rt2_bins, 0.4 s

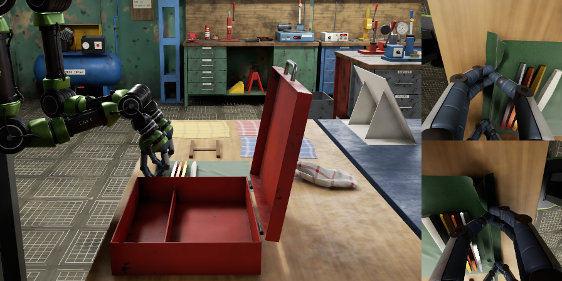R 469 -88 18, 0 0 -100, -100 1 0, 0, tips 0 -4 145, 12 3 147, -12 4 147. L 469 73 18, 0 0 -100, 100 0 0, 0, tips 0 3 144, 12 -5 146, -12 -3 146. Base. Camera 671 -1552 545, -2 96 -27, 100 2 0

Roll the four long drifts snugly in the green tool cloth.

0 136 128 142 129 132 129 255 128 128 128 128 128 128 128 128 128 136 128 142 128 133 128 255 128 128 128 128 128 128 128 128 128 128 128 128
